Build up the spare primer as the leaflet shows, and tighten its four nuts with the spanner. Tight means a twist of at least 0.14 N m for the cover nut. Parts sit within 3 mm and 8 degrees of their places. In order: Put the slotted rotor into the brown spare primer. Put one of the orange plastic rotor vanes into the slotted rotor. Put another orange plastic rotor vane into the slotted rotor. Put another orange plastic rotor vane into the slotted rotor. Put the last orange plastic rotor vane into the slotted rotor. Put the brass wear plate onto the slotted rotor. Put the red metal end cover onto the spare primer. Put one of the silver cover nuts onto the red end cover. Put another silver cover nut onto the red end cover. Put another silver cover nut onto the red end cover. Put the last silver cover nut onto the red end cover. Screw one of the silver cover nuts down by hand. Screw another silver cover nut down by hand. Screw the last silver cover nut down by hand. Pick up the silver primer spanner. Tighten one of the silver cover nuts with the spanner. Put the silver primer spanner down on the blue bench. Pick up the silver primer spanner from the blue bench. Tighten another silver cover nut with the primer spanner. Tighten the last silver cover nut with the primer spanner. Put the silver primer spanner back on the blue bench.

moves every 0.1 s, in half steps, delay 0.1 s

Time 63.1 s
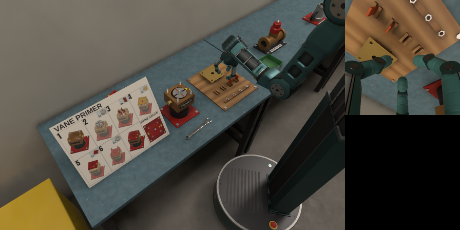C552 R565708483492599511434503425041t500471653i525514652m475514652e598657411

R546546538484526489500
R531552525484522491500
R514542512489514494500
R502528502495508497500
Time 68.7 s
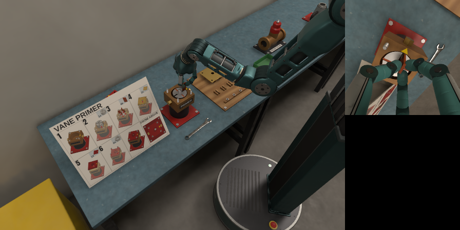C552 R509693447498600504558504419007t500490653i511506651m489506652e579653408

R498502500504506501500i500497499m504493497
R500504500t499509495i500497500m504493497
R500506500i500497500m504493497
R500508500i500497500m504493497
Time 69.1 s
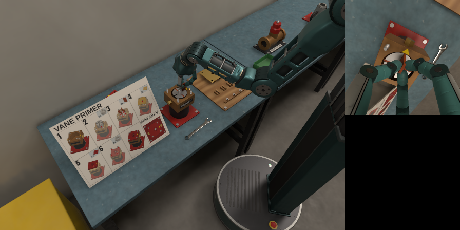C552 R508694447498600506556506418007t500490653i511506651m489506652e580653407

R500510500i500497499m504493497
R500512500i500497499m504493497
R500510500i501497499m504493497
R500510500i501497499m504493497
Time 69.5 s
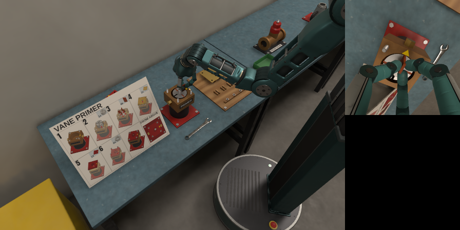C552 R508696447498600506556506418007t500490653i511506651m489506652e580653407

R500510500i500497500m504493497
R500500500t499510495i499496499m505493497
Ri499495499m505493497
Rt499511494i499496498m505492496
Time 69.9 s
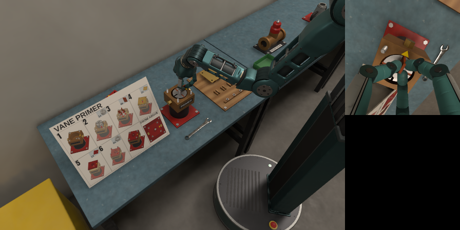C552 R508696447498600506556506418007t500490653i511506651m490506652e580653407

Ri499496499m505492496
Ri500496499m505492496
Ri500496499m505492496
Ri500496499m505492496
R498496500t499509496i501497500m504494497
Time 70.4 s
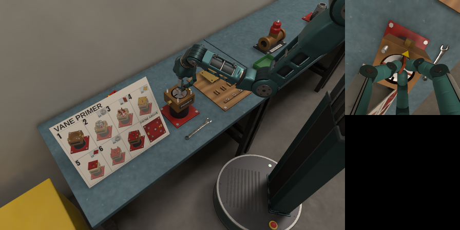C552 R508696447498600506556506418007t500490653i511506651m490506652e580653407

R498490500i501497500m504494498
R498488498498500498500i501497500m504494497
R500488498t499510495i500497500m504494497
Ri500497500m504493497
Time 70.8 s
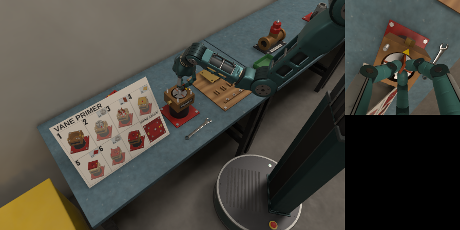C552 R508694447499600505556505418007t500490653i511507651m489506652e579652407

R500502500i500497499m504494497
R500508500i500497499m504494497
R500510500i500497499m504494497
R500512500i500497500m504493497
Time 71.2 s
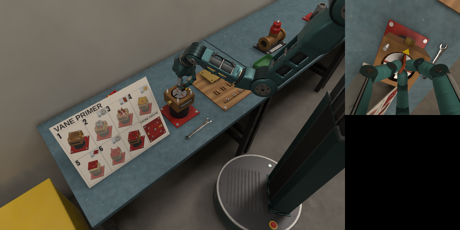C552 R508695447499600505556505418007t500490653i511506651m489506652e579652407

R500510500i500497500m504493497
R500510500500498500500i500497499m504494497
R500512500i499496499m505493497
R498498500500500500500t499511494i498495498m506492496
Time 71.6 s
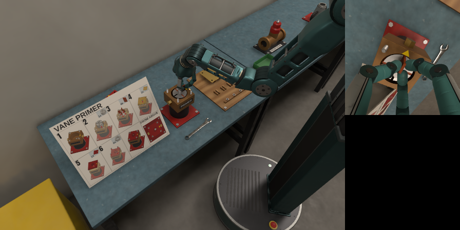C552 R508697447498600505557505418006t500490653i511506651m490506651e580653407

Ri498495498m505492497
Ri498495498m506492496
Rt499511494i499495499m506492496
Ri499495499m506492496
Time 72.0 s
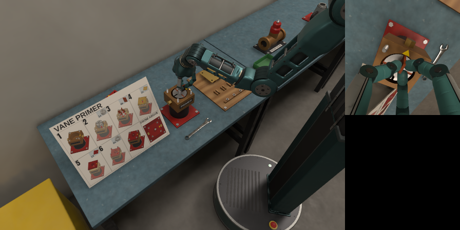C552 R508696447499600505557505418006t500490653i511506651m490506652e580653407

Ri499495499m506492496
R500500498i499495499m506491496
R500496498i499495499m506491496
R500490498t499512494i499495499m506492496
R500488498498500502500t499512494i499495499m506491496
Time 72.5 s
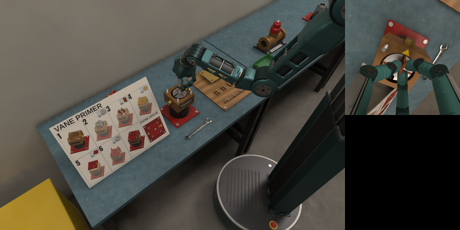C552 R508696447499600505557505418006t500490653i511506651m490506652e579653407

R502492498t499510495i500496499m505493497
R502500498t499509495i501497499m504494497
R500506500i501497499m504494496
R500512500i501497499m504494496
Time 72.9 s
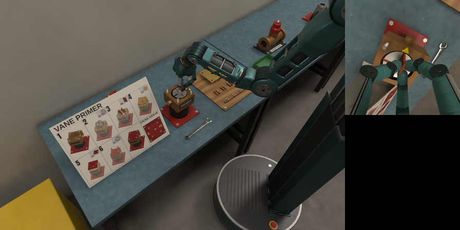C552 R508694446497600504557505418007t500490653i511506651m489506652e580653407

R500512500i500497500m504494497
R500510500i500497500m504494498
R500510500i500496500m504494498
R500500500t499510495i499496499m505493497
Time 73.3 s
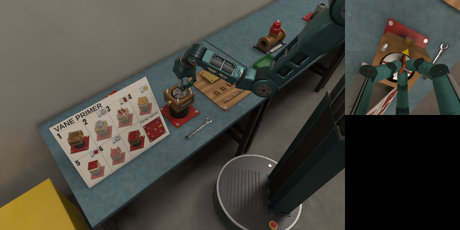C552 R508696446497600504557505418007t500490653i511506651m490506652e580653407

Ri499496498m504493497
R496498501i500496499m505493496
Rt499510495i500496499m505493496
Rt499510495i500496499m505493497
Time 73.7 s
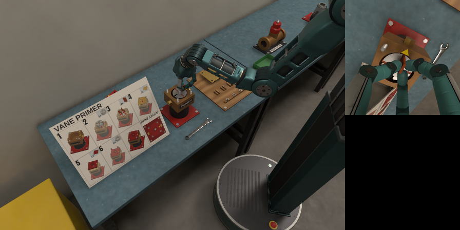C552 R508696446498600504557505418007t500490653i511506651m490506652e580653407

Rt499510495i500496499m505493497
R498498500t499510495i500496499m505493497
R498494500495502497500t499510495i500496499m505493496
R496490503493502495500t499510495i500496499m505493496
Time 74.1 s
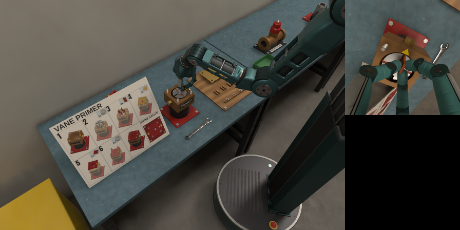C552 R508696446498600504557504418007t500490653i511506651m490506652e579652407

R497490505493500495500t499509496i501497500m504494497
R498492502493500497500i501497500m504494497
R500498502i501497500m504494497
R500506500t499510495i500496499m504494497
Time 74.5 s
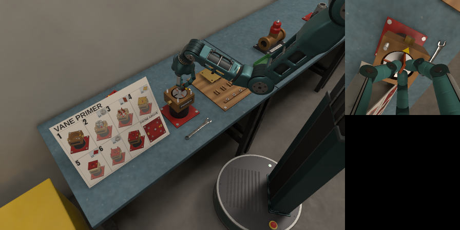C552 R508694447501600499556499417007t500490653i511507651m489506652e577651409

R500512498i500496499m504494497
R500514498i499496499m505493497
R500500500t499510495i498495499m506492496
Rt499511494i498495498m506492496
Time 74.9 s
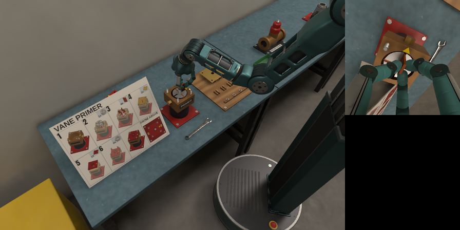C552 R508694447500600499556499417006t500490653i511506651m490506652e577651409

R498502500t499511494i498495498m507492495
Rt499511494i498495498m506492495
Ri499495499m506492496
Rt499511494i499495499m506492496
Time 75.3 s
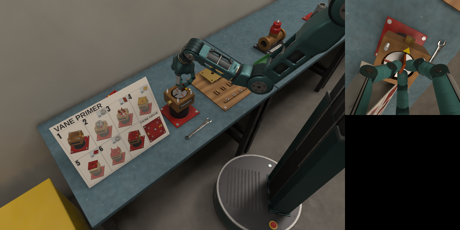C552 R507694447501600499556499417006t500490653i511506651m490506651e577651409

R500498500t499509496i501497500m504494498
R500482500i501497500m504494498
R497464496i500496499m504494497
R483462483502500502500t499510495i500496499m504494497
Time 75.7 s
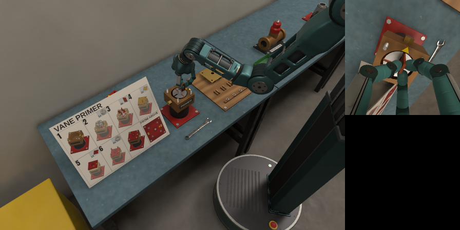C552 R508692447501600499556499417007t500490653i511507651m489506652e576651409

R465474468504500501500i500496499m504494497
R456494461504500501500t499509495i501497499m504494496
R460516463504500501500i500496499m504494496
R476528478i500496499m504494497
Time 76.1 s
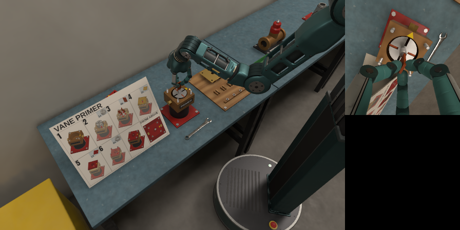C552 R501688441500600502556502417007t500490653i511507651m489506652e571649407

R493532493i500496500m504494498
R500522500i500496500m504494498
Ri500496499m505494497
Ri500496499m505494497
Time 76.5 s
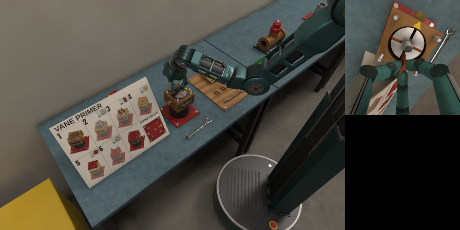C552 R498693439499600502556502417007t500490653i511507652m489506652e571649406

R500500500i500496499m504494497
Ri500496500m504494497
Ri500496500m504494497
R498502502i500496499m504494497
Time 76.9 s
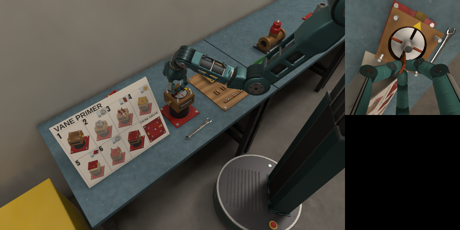C552 R498693439499600502556502417007t500490653i511507652m489506652e571649406

R498506502i500496499m504494497
R500510500i500496499m504494497
R500510500i500496499m504494497
R500510500i500496499m504494497
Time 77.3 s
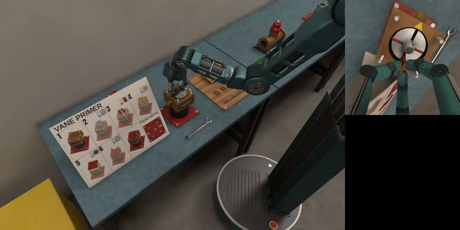C552 R498695439499600502556502417007t500490653i511506651m489506652e571649406

R500510500i500496499m504494497
R500510500i500496499m504494497
R500510500i500496499m504494497
R500510500i500496499m504494497
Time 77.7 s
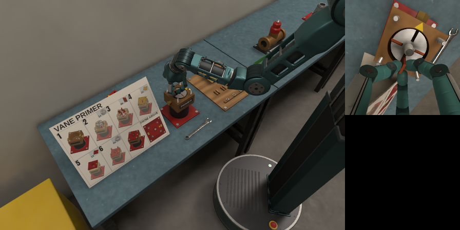C552 R498697439499600502556502417007t500490653i511506651m489506652e572649406

R500510500i500496499m504494497
R500510500i500496499m504494497
R500510500i500496499m504494497
R500510500i500496499m504494497
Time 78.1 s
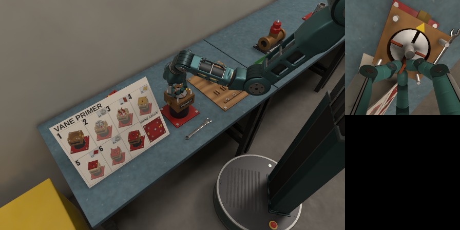C552 R498699439499600502556502417007t500490653i511506651m489506652e572649406

Rt499509496i500496500m504494497
Rt499509496i500496500m504494497
Ri500496499m504494497
Rt499510495i500496499m504494497
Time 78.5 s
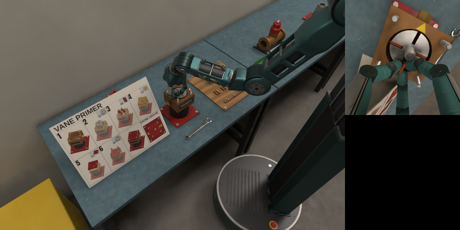C552 R498700439499600502556502417007t500490653i511507652m489506652e572650406

Rt500507496i500497499m503495498
Rt500502499i500499500m501498499
Rt500499500i501500500m499500500
Rt500499500i501501500m499501500
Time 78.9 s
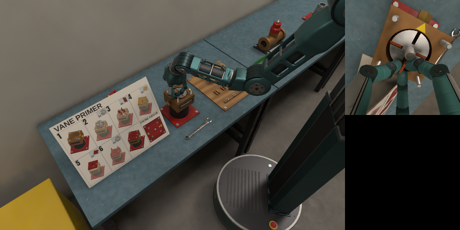C552 R498700439499600502556502417008t500489653i511507652m489506652e572650406

Rt500498500i502501500m498501500
Ri503502501m498501500
Rt500493499i506503500m495503500
Rt500488499i510506500m490506500
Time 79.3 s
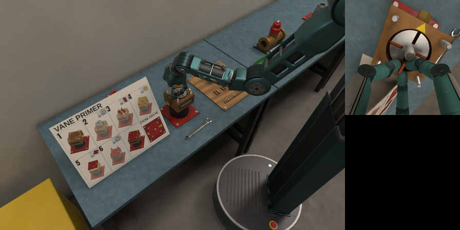C552 R498700439499600502556502417013t500487653i513508652m487507652e572650406

Rt500485499i512507500m488507500
Rt500490500i508505501m492505501
Ri504502501
Rm499501500
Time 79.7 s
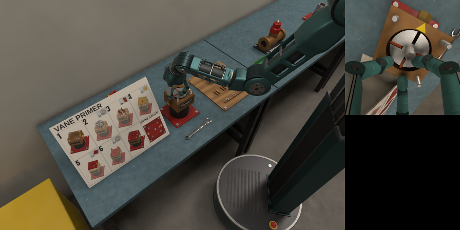C552 R498700439499600502556502417039t500472652i525514652m476514652e572650406

hold
R500498500
R500494500
R502476500500502500500
R504458501501508504500
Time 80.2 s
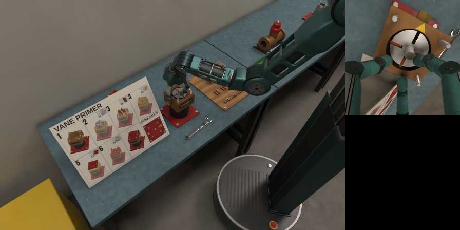C552 R498698439499600502556502417040t500472653i525514653m476514652e572649406

R516444509502518510500
R534440520505526513500
R556460536505530515500
R572486547505532517500
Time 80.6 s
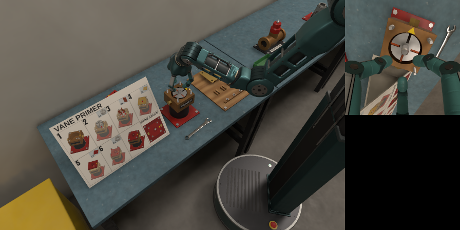C552 R505687443490599506540509409040t500472653i525514653m476514652e578652406

R579508552505534515500
R581516552507534513500
R581520554506536511500
R581522554504536511500
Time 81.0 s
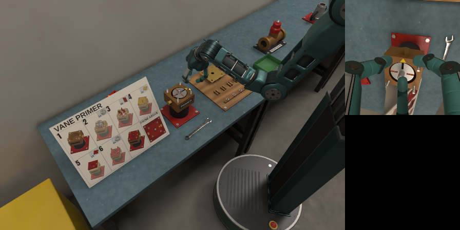C552 R522689455482597513514516402040t500472653i525514653m476514652e592657404

R582522556504536509500
R586522555503536506500
R586522557502536502500
R584522557500538500500
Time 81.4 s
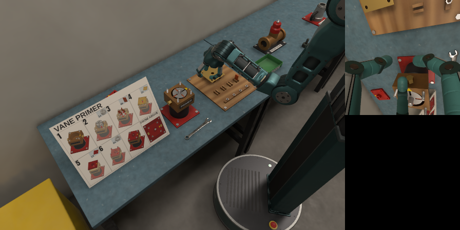C552 R540694467481596520486518403040t500472653i525514653m476514652e601658402

R584522557496538499500
R584522557493538497500
R582520558493536495500
R580520556491536496500
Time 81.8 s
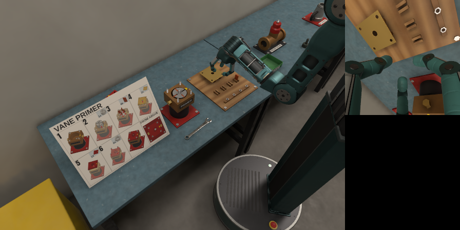C552 R559699480488597520460514409040t500472653i525514653m476514652e602658404

R578520557489534494500
R577522555486534492500
R570530550485534495500
R561544543483532495500
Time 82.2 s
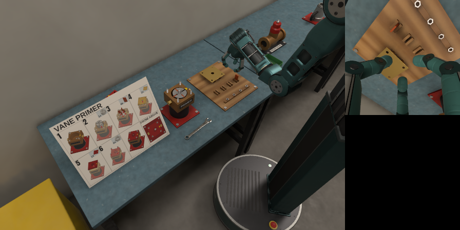C552 R575704491495599512438507422040t500472653i525514653m476514652e599656414

R545558532483530495500
R528566521485528495500
R514556512489520496500
R503540504495512497500
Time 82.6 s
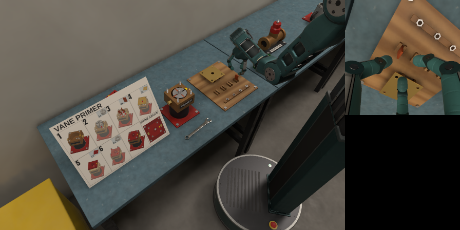C552 R583717496499600501424500435040t500472653i525514653m476514652e596653424

R500520498498506498500
R500506498500502500500
hold
hold
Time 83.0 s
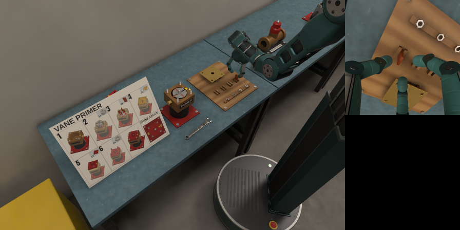C552 R583720496500600500422500437040t500472653i525514653m476514652e596652426

R500514500t500505500i495497500m504498500
R498530500
R498532500t500505500
R500526500t500505500i495497500m504498500
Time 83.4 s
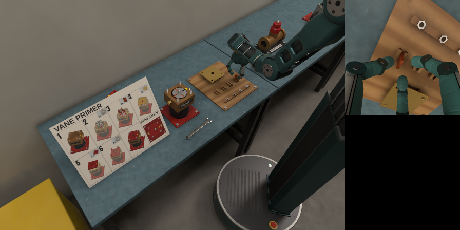C552 R582725496500600500422500437031t500477653i520512653m479512652e595652427

R500514498t500505500i495497500m504498500
Rt500505500m504498500
R500500500t500505500i495497500m504498500
Rt500505500i495497500m504498500
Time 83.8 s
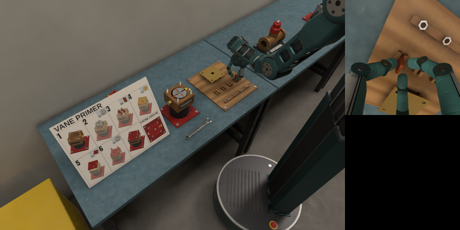C552 R582727496500600500423500437020t500482653i516509653m483510652e595652427

Rt500505500i495497500m504498500
Rt500505500i495497500m504498500
Rt500505500i495497500m504498500
Rt500505500i495497500m504498500
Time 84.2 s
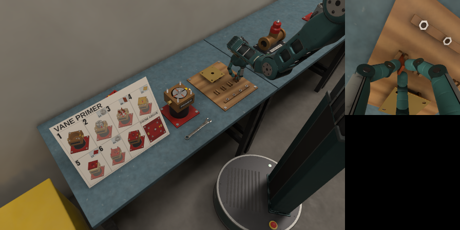C552 R582727496500600500422500437010t500488653i511506653m487508653e595652427

Rt500500499i499500499m505497500
R500498498t500504498i494497497m504498498
R500480500500498500500t500508496i490494494m507496495
R498458500500494500500t500511495i488493493m509495494
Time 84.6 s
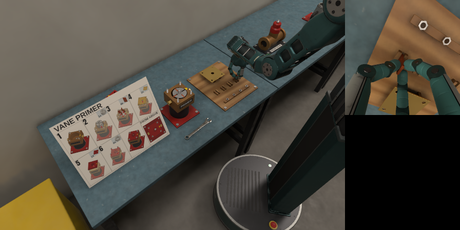C552 R582725496500600500423500436006t500488653i509505653m490506652e595652426

R491438494500482500500i489493493m507496495
R481428485500470500500i490494494
R467428476500464500500i491494494m505497497
R451438467498464500500i492494495
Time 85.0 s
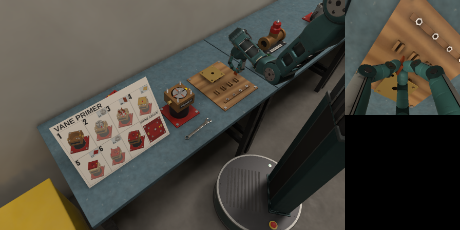C552 R578710493500600501436500423004t500488653i507504652m492505650e597654421

R439452459498464498500i492494495m504497498
R433464456500462498500i492493495m504496498
R428468454500462500500i492493495m504496498
R430470452498464500500i492493495m504496498
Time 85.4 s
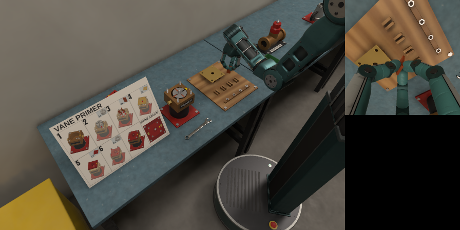C552 R562700483501600500463501407004t500488653i507504652m491505651e595655415

R430470452498464500500t500511494i493493494m504496497
R430470452500464502500i493492494m504496497
R428470453500462502500i493492494m503495497
R428470453498462500500i493492495m503495497
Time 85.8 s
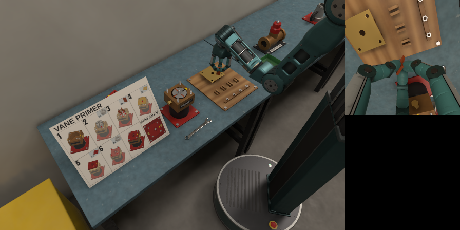C552 R549695474501600501487501401004t500488653i507504652m492505651e592655412

R428470453498464500500i493492495m503495497
R430470454500464500500i493492495m503495498
R430470452500462500500i493492495m502495498
R430470452498464500500i494491495m502495498
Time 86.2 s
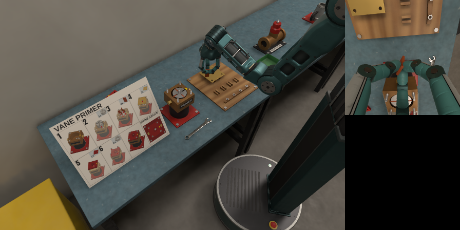C552 R534688463501600501515501401004t500488653i507504652m491505651e587654411

R430470452498464500500i494491495m502495498
R428472453500462500500i494491495m502495498
R428478453500462502500i494491495m502495498
R430492454498464502500t500512494i494491495m502495498
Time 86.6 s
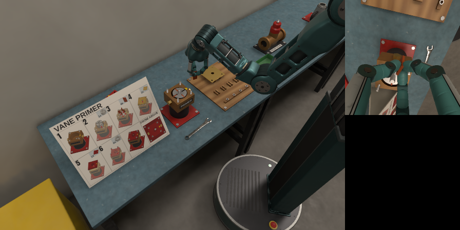C552 R518682453501600502542501409004t500488653i507504652m491505651e579652410

R446524463498466500500i494491495m501495498
R463550476500468500500i494491496m501495499
R483554487500478502500i494491496m501495499
R495540495500486502500i494491496m501495499
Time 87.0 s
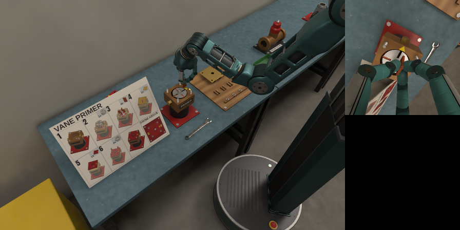C552 R509690447501600501561500421004t500488653i507504652m491505651e578652409

R502520500i494491495m501495499
Ri494491495m501495499
Ri495491495m501495499
Ri495491495m501495498
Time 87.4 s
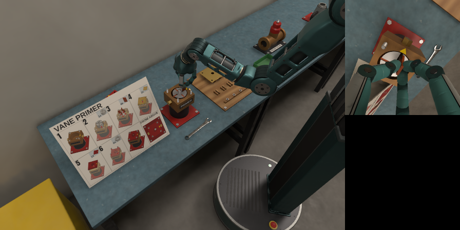C552 R509693447501600502563501422004t500488653i507504652m491505651e579652408

Ri495491495m501494498
R500500500503504504500i495491495m501494498
R500500502505506505500i495491496m500495499
R500502500507506505500i495491496m500495499
